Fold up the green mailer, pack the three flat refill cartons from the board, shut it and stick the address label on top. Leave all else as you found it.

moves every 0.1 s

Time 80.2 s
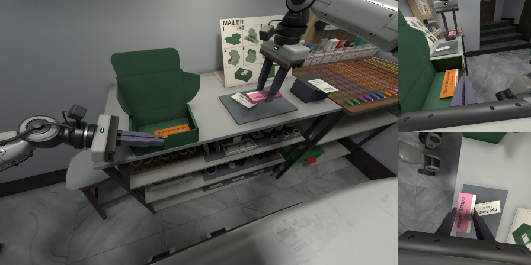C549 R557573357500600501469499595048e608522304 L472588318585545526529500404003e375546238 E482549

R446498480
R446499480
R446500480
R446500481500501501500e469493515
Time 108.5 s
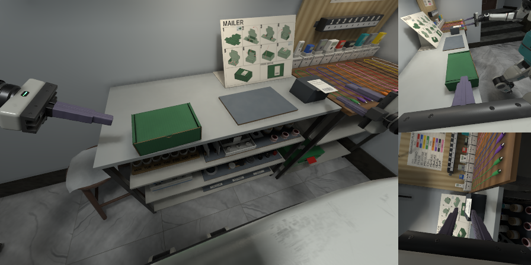C549 R643576370489512599501599488040e629568231 L439568322579557524530500404000e372535232 E482549

R498516519
R497515519
R495510521
R494505523
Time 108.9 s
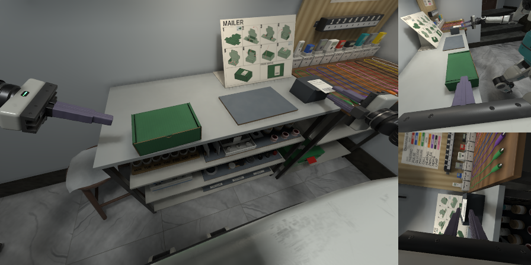C549 R641581379489512599501599489026e628572239 L439568322579557524530500404000e372535232 E482549

R495502516
hold
hold
R500500499500500500474
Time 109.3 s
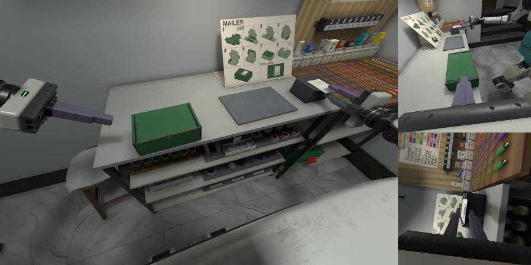C549 R640582382489512599501599488026e628571243 L439568322579557524530500404000e372535232 E482549

R500500500
hold
hold
hold
